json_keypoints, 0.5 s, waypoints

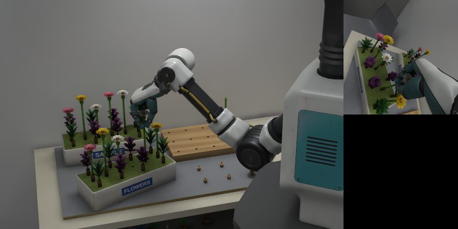R 564 -273 206, 2 -5 -100, 98 21 1, 0, tips 15 41 123, 24 53 125, 5 49 123, -10 43 56, -22 41 51. Base. Camera -162 1010 989, 40 -80 -46, -90 -43 -2
{"arm": {"points": [561.6, -267.3, 325.3, 554.5, -275.0, 205.4, 574.0, -270.8, 205.6], "thumb": [14.8, 41.2, 123.3], "index": [23.6, 53.0, 124.6], "middle": [5.4, 48.8, 122.7], "ring": [-9.8, 43.1, 55.6], "little": [-21.8, 41.4, 51.2]}, "base": [0.0, 0.0, 0.000]}

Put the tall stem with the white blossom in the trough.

{"arm": {"points": [561.9, -267.1, 321.3, 548.3, -276.3, 201.3, 580.9, -269.2, 201.7], "thumb": [14.5, 28.7, 123.8], "index": [23.8, 65.9, 124.8], "middle": [5.5, 62.2, 123.6], "ring": [-9.8, 42.1, 57.6], "little": [-21.8, 40.4, 53.2]}}
